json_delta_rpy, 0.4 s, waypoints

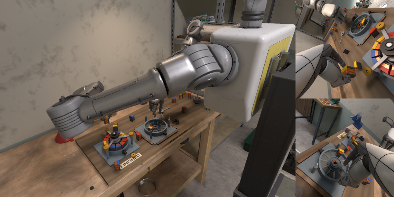R 484 9 114, 0 0 -100, -13 99 0, 23, tips 14 23 134, 16 78 135, 7 47 80, -11 44 71. L 633 284 140, 31 -2 -95, 9 100 1, 10, tips 15 -31 134, 17 -68 136, 7 -47 70, -11 -45 62. Base. Camera -173 654 709, 67 -58 -47, -67 -74 -4

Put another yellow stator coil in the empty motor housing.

{"right": {"position": {"x": 37.0, "y": -91.0, "z": 1.7}, "rotation": {"roll": 0.1, "pitch": 0.1, "yaw": -12.5}, "thumb": {"thumb_x": 0.0, "thumb_y": 0.1, "thumb_z": 0.0}, "index": {"index_x": -0.1, "index_y": -0.4, "index_z": 0.0}, "middle": {"middle_x": -0.4, "middle_y": 0.5, "middle_z": -0.4}, "ring": {"ring_x": 0.0, "ring_y": 0.4, "ring_z": 0.1}}, "left": {"position": {"x": -52.1, "y": -87.7, "z": 16.4}, "rotation": {"roll": -0.7, "pitch": 0.3, "yaw": 5.9}, "grip": 0.00, "thumb": {"thumb_x": 2.0, "thumb_y": -15.0, "thumb_z": -4.0}, "index": {"index_x": 1.9, "index_y": 14.2, "index_z": -4.3}, "middle": {"middle_x": 0.0, "middle_y": -1.0, "middle_z": -2.0}, "ring": {"ring_x": 0.0, "ring_y": -2.3, "ring_z": -1.5}}, "base": {"forward": 0.1, "left": 0.1, "turn_left": 0.0}}
